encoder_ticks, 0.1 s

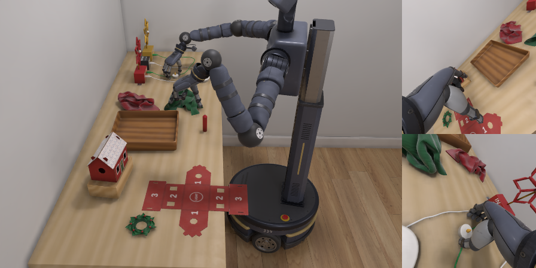R joints 73 42 -82 62 106 -52 -45, 659 -251 22, 0 0 -100, 58 82 0, 58, tips 15 10 124, 21 83 125, 4 84 125, -12 84 122, -27 86 109. L joints 13 64 39 120 74 -112 13, 383 464 282, 0 0 -100, -100 0 0, 72, tips 15 12 123, 15 -106 124, 6 -43 74, -10 -40 66, -21 -39 60. Torso joints 644. Base. Camera 23 1665 1022, 20 -79 -58, -97 -24 -1
2873,2527,1118,2758,3253,1459,1533,58,15,10,124,21,83,125,4,84,125,-12,84,122,-27,86,109,2201,2773,2486,3413,2894,773,2197,72,15,12,123,15,-106,124,6,-43,74,-10,-40,66,-21,-39,60,644,0,0,2048

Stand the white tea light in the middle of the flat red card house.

2867,2524,1119,2752,3252,1463,1528,58,15,10,124,21,83,126,4,84,125,-12,83,122,-28,86,110,2200,2773,2486,3413,2893,774,2197,72,15,12,123,16,-106,124,6,-43,74,-10,-40,66,-21,-39,60,644,0,0,2048
